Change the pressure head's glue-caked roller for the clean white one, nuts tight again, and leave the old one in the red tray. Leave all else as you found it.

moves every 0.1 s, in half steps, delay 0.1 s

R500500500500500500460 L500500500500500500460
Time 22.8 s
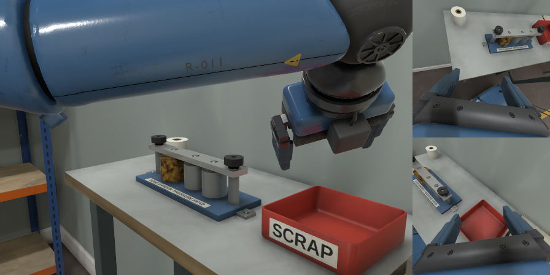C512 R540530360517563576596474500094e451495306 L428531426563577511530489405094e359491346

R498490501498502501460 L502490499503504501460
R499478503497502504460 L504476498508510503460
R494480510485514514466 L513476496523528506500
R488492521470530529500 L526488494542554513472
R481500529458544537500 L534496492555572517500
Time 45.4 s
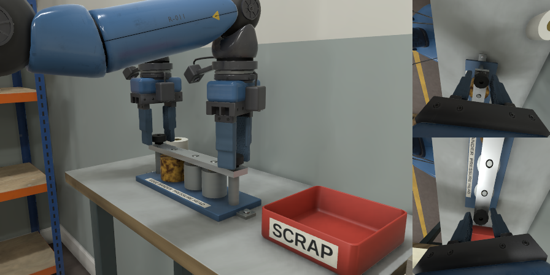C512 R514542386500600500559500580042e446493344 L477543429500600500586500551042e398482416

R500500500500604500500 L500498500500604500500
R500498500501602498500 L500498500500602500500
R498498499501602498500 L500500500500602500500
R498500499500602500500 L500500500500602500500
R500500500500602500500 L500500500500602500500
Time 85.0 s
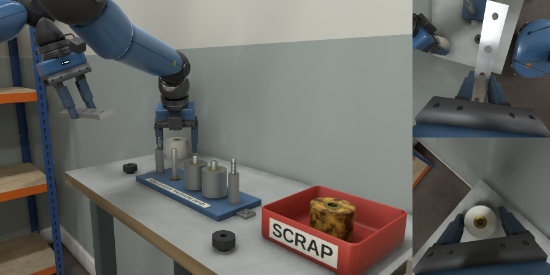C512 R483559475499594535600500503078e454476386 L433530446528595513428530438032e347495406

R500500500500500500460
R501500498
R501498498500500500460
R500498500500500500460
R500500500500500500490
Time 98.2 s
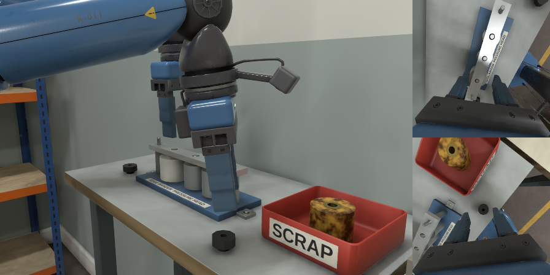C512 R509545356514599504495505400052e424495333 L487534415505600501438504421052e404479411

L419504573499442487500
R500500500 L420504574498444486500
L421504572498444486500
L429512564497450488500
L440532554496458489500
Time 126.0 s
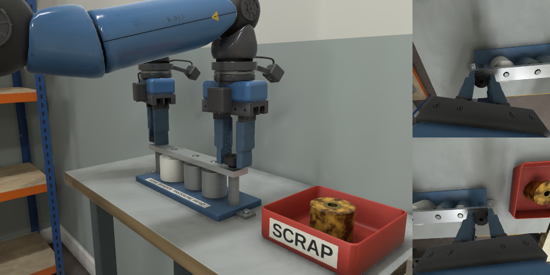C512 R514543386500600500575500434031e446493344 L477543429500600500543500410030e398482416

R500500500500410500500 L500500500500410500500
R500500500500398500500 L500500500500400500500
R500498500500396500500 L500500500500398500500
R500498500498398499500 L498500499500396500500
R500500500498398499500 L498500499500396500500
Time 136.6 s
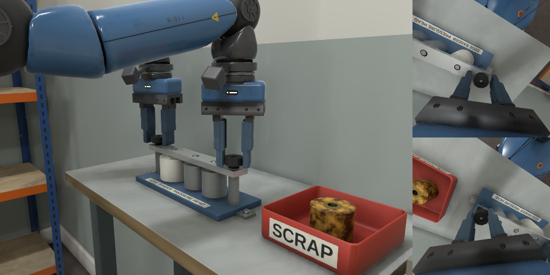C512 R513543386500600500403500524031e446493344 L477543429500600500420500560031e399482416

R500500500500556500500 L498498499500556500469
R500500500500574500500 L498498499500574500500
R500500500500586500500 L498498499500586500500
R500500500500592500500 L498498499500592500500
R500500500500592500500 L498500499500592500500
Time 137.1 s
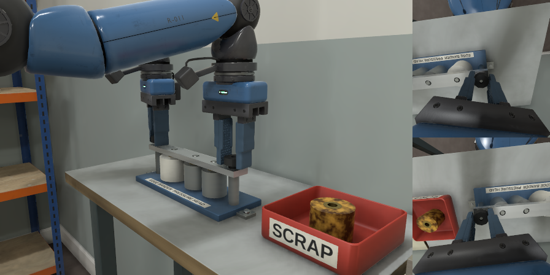C512 R513543386500600500435500576031e446493344 L478543429500600500469500595030e398482416

R500500500500592500500 L498500499500592500500
R500500500500592500500 L498500499500592500500
R500500500500594500500 L498500499500594500500
R500500500500594500500 L498500499500594500500
R500500500500592500500 L498500499500592500500
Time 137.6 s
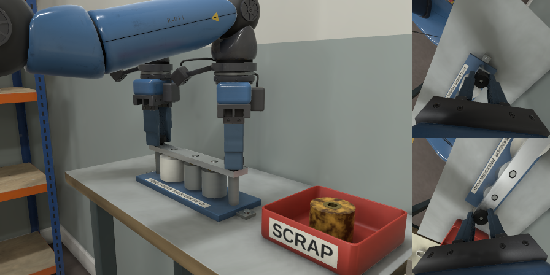C512 R513543386500600500527500596031e446493344 L478543429500600500562500579030e398482416

R500500500500590500500 L498500499500590500500
R500500500500584500500 L498500499500584500500
R500500500500578500500 L498500499500578500500
R500500500500572500500 L498500499500572500500
R500500500500568500500 L498500499500568500500
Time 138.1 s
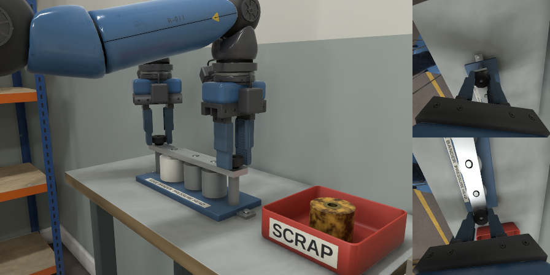C512 R514543386500600500586500552031e446493344 L477543429500600500599500515030e398482416

R500500500501564498500 L498500499500564500500
R500500500501560498500 L498500499500560500500
R500500500500554500500 L498500499500554500500
R500500500500548500500 L498500499500548500500
R500500500500530500500 L498500499500530500500
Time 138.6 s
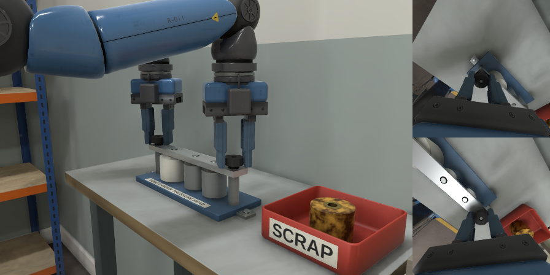C512 R513543386500600500600500507031e446493344 L478543429501600500595500468031e398482416

R500500500500512500500
hold
hold
R500500500500502500539 L500500500500502500540
hold
hold
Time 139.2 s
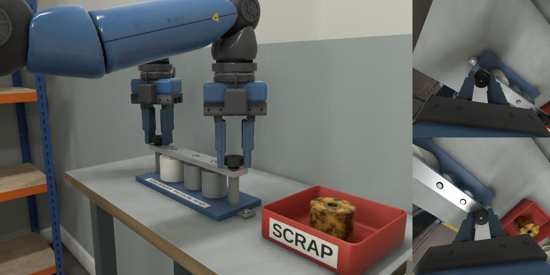C512 R513543386500600500600500499031e446493344 L477543429500600500592500460031e398482416

L500498500
hold
R500498500
hold
hold
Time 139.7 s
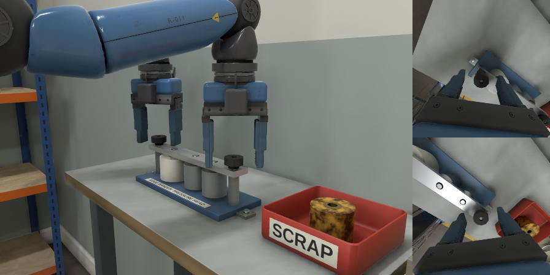C512 R514543386500600500600500498070e446493344 L477543429500600500592500460070e398482416

R500490500 L500490500
R500474500 L500474500
R498454495502500496500 L494454499501500498500
R497434483503500493500 L483434499501500494500
R493428466507500485500 L466428498502500486500
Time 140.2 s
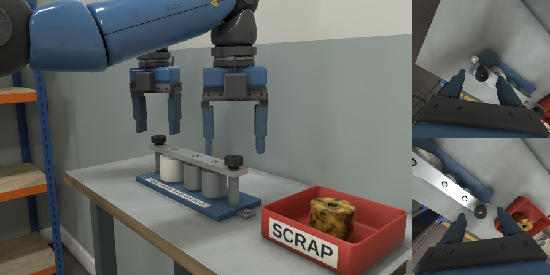C512 R514536385502600501600498498070e446493344 L477536429502600500592498460070e397483416

R491432448508500477500 L449432497504500476500
R488436435511500472500 L437438493507500470500
R488438435511500472500 L436440495507500470500
R490448445509500475500 L447448496504500476500
R494464460506500483500 L463464499501500483500
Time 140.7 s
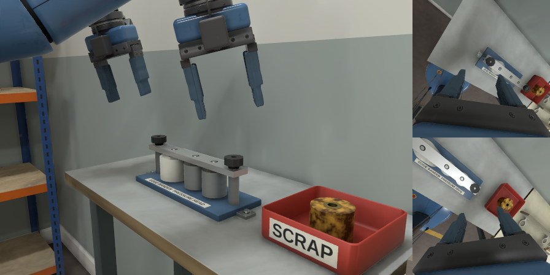C512 R510516369526596511597474497070e430495334 L461516427528596505588477459070e373493412

R499480478502500490500 L480480500502500490500
R503494493 L495492502502500496500
R503500499
hold
L498500499
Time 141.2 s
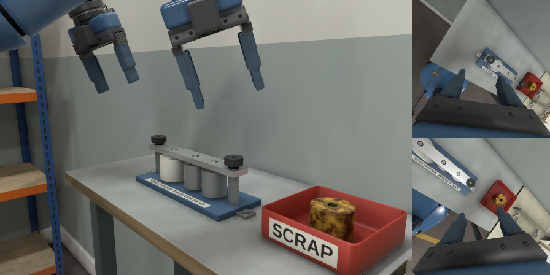C512 R511514366530595512595470496070e427495333 L459514428532595506587473459070e369493411

hold
hold
R498500499 L498500499
hold
hold
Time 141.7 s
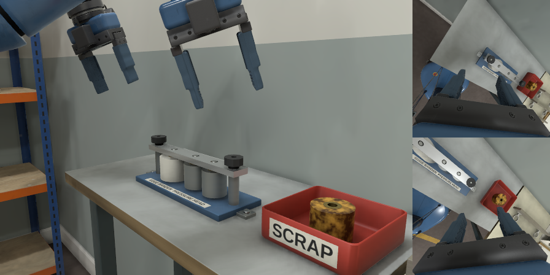C512 R510514366530595512595470496070e427495333 L458514427532595506587473459070e369493411

hold
hold
hold
hold
hold
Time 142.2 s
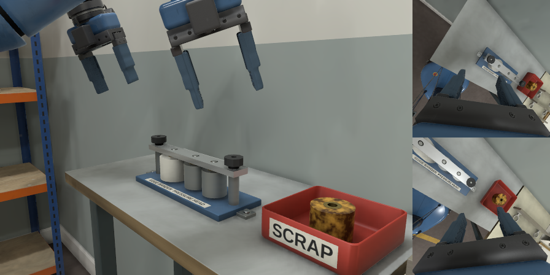C512 R510514366530595512595470496070e427495333 L458514427532595506587473459070e369493411

hold
hold
hold
hold
hold
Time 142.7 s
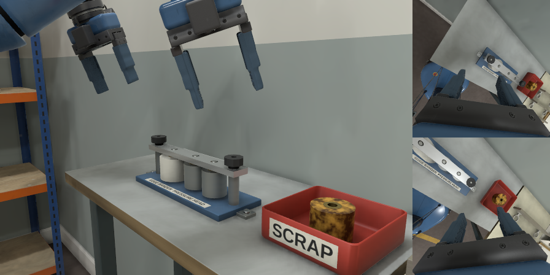C512 R510514366530595512595470496070e427495333 L458514427532595506587473459070e369493411

done
